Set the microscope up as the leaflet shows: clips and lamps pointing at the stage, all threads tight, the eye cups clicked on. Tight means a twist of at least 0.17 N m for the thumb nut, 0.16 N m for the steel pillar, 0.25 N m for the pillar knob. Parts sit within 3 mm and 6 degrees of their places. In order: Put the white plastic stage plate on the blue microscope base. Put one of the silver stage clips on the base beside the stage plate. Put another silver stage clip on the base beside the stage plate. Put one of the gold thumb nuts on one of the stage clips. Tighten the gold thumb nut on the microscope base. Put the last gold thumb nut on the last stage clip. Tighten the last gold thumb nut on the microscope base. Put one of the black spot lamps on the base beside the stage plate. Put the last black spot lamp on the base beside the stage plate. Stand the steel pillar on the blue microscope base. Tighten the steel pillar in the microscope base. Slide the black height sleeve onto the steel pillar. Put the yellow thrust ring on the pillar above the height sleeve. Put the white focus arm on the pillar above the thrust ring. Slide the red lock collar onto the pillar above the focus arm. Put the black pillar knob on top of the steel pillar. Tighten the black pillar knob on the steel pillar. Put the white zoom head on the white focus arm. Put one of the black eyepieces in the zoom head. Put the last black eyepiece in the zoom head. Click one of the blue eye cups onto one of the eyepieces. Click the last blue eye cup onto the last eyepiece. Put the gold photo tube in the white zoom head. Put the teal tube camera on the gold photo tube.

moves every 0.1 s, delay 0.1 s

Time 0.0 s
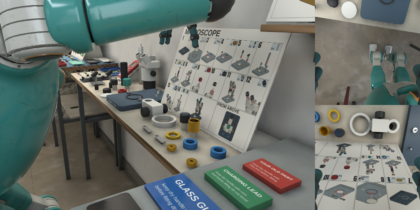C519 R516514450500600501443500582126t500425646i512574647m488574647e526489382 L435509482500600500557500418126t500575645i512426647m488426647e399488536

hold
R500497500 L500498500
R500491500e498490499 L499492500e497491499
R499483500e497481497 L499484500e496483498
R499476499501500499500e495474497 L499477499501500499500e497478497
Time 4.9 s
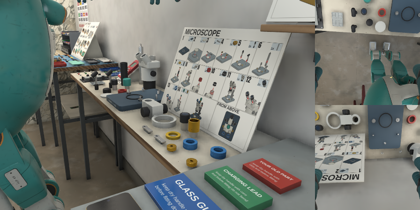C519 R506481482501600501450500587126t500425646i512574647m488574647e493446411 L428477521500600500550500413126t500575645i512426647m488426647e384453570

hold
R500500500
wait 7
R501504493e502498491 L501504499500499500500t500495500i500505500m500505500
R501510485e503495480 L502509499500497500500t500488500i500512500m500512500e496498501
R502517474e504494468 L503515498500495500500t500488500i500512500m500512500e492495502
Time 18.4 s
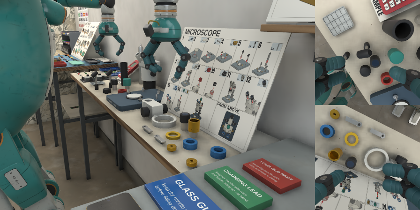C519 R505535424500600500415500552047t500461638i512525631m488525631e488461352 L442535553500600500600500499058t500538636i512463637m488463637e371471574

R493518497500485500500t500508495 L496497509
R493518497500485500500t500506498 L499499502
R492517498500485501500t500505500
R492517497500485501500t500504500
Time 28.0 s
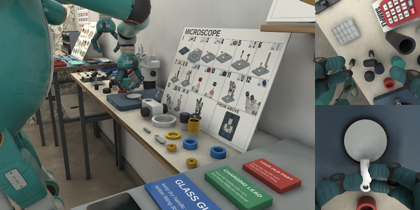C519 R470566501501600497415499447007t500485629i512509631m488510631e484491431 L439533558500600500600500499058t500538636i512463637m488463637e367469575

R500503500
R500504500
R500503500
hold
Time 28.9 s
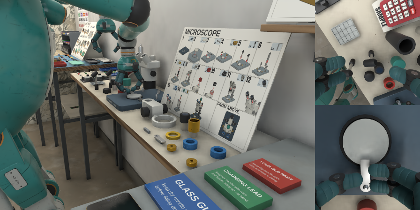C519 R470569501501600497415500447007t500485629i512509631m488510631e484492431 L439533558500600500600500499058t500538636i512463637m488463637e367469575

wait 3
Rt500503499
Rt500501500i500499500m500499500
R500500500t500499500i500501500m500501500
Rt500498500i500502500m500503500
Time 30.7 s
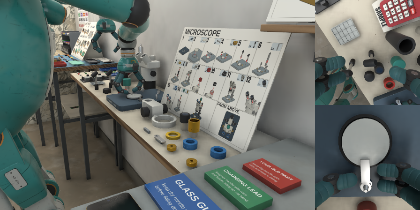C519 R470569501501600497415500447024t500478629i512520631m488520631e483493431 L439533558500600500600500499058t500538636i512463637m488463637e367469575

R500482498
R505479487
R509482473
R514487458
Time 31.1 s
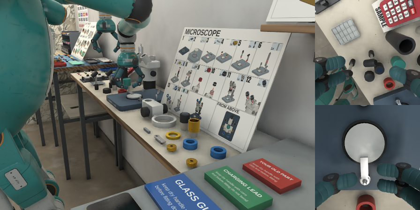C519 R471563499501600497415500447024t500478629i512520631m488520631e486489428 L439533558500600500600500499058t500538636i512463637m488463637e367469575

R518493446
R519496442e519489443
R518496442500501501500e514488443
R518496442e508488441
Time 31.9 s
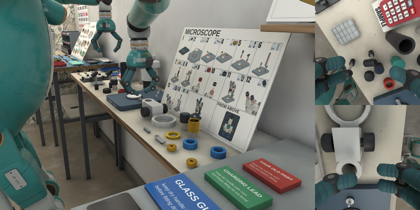C519 R487557451501600498415500448024t500478629i512520631m488520631e497479380 L439533558500600500600500499058t500538636i512463637m488463637e367469575

R519502442
R519507442500500500500e481483451
R518510444e480483457
R516510449500501500500
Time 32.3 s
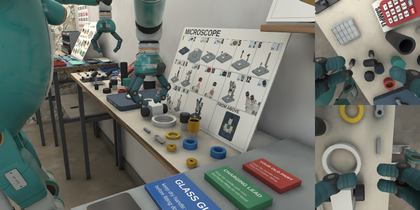C519 R495558425501600499414500448024t500478629i512520631m488520631e490472356 L439533558500600500600500499058t500538636i512463637m488463637e367469575

R513511455
R511508468
R507505479500500500500
R503502490
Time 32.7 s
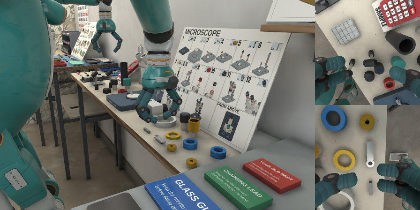C519 R502563406500600499414500449024t500478629i512520631m488520631e483468343 L439533558500600500600500499058t500538636i512463637m488463637e367469575

hold
hold
R499508501
R499516501
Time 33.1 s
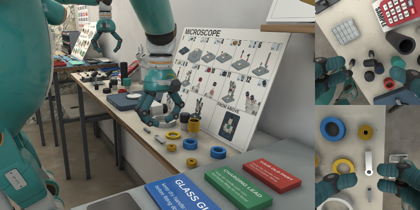C519 R503563403500600499414500449024t500478629i512520631m488520631e482467342 L439533558500600500600500499058t500538636i512463637m488463637e367469575

R498521500501501501500
R498521500
R498517500
R500511500
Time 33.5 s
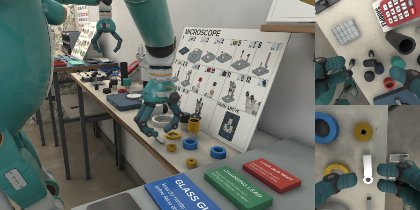C519 R502572404499600500413500450024t500478629i512520631m488520631e483472343 L439533558500600500600500499058t500538636i512463637m488463637e367469575

hold
hold
R500500500t500505500i500496500m500495500
Rt500506500i500495500
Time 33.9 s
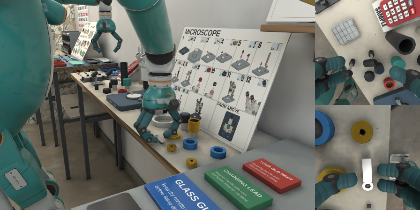C519 R502575404500600500413500450024t500478629i512520631m488520631e483474344 L439533558500600500600500499058t500538636i512463637m488463637e367469575

Ri500495500m500495500
Rt500503500i500495500m500494500
Rt500503500i500495500m500495500
Ri500495500m500494500
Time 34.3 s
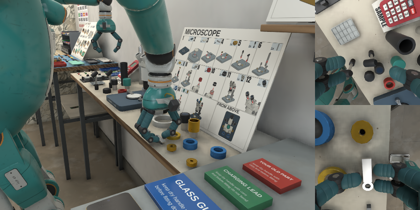C519 R502575404500600500413500450014t500484629i512515631m488514631e483474344 L439533558500600500600500499058t500538636i512463637m488463637e367469575

Rt500503500i500495500m500494500
Rt500501500i500495500m500494500
Rt500501499i500499499m500499499
Rt500503497i500498498m500498497
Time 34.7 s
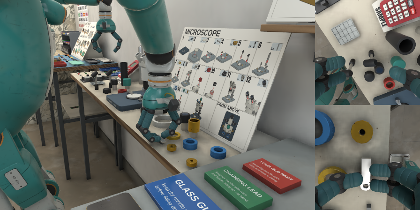C519 R502574404500600500413500450008t500485630i512510631m488510632e483474344 L439533558500600500600500499058t500538636i512463637m488463637e367469575

hold
Rt500505498i500497499m500496498
Ri500496499
hold
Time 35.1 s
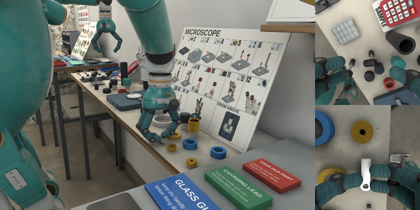C519 R502575404500600500413500450008t500486629i512510631m488510631e483474344 L439533558500600500600500499058t500538636i512463637m488463637e367469575

hold
R500496500
R500491500
R501485500
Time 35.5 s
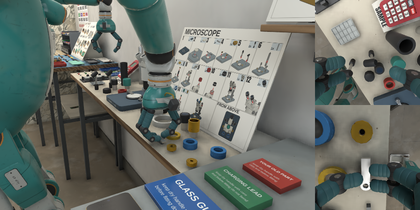C519 R502574404500600500413500450007t500486630i512510631m488510631e483474344 L439533558500600500600500499058t500538636i512463637m488463637e367469575

R500481500
R500480500
R500481501
R500489500
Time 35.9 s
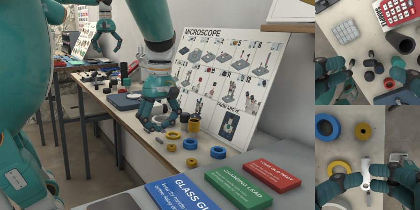C519 R502566403500600500413500450007t500486630i512510631m488510631e482469342 L439533558500600500600500499058t500538636i512463637m488463637e367469575

R500497500
hold
hold
R499499507500493500500e504499506
R497498515500484500500e508501510
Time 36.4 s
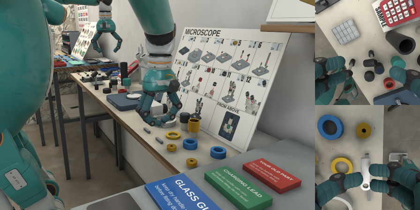C519 R502563404500600500413500450007t500486630i512510631m488510631e481468341 L439533558500600500600500499058t500538636i512463637m488463637e367469575

R494497524500472500500e511505515
R492497532500462500500e514508521
R492494539500455500500e516508527
R490495541500452500500e517509532
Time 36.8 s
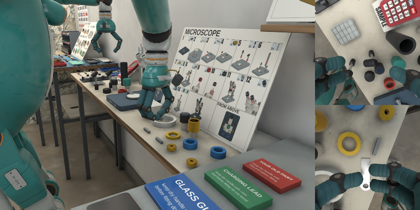C519 R499562414500600500440500420007t500486630i512510631m488510631e486469348 L439533558500600500600500499058t500538636i512463637m488463637e367469575

R490495543500450500500e517508534
R490495543500450500500e515507536
R490495543500450500500e513505537
R491494543500450500500e511503538
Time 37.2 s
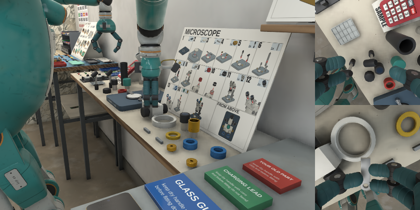C519 R495560432501600499512499401007t500486630i512510631m488510631e493473363 L439533558500600500600500499058t500538636i512463637m488463637e367469575

R490495542500450501500e510503539
R490496543501450501500e508502540
R491499542501450500500
R491501543501449500500
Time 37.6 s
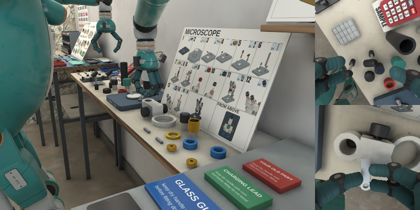C519 R490558451500600500577500437007t500486630i512510631m488510631e498474381 L439533558500600500600500499058t500538636i512463637m488463637e367469575

R490507542501450500500
R490510542501450500500
R491511539500453500500
R492510534501459500500
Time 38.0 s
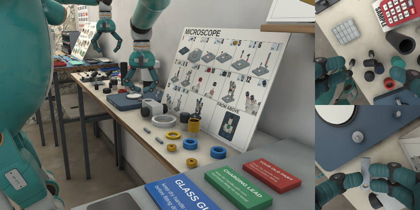C519 R486560470500600501600500509007t500486630i512510631m488510631e498477399 L439533558500600500600500499058t500538636i512463637m488463637e367469575

R494508525501470501500
R497506516500481500500
R499503508501490500500
R499501502501497500500
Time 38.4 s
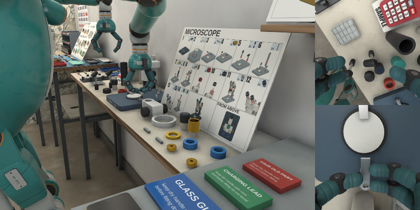C519 R483564482499600501585500553007t500486630i512510631m488510631e495480411 L439533558500600500600500499058t500538636i512463637m488463637e367469575

R500500499
hold
hold
hold
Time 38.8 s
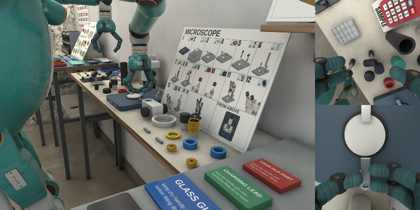C519 R483564482499600501583500556007t500486630i512510631m488510631e495481411 L439533558500600500600500499058t500538636i512463637m488463637e367469575

R497501503
R494502505
R495501504
hold
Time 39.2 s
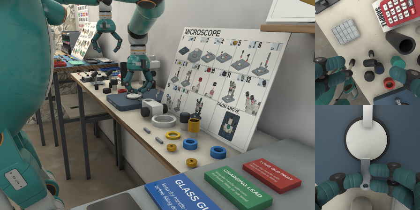C519 R481565483499600501583500556007t500486630i512510631m488510631e495481413 L439533558500600500600500499058t500538636i512463637m488463637e367469575

hold
hold
R501501500
R501503500
R500503500
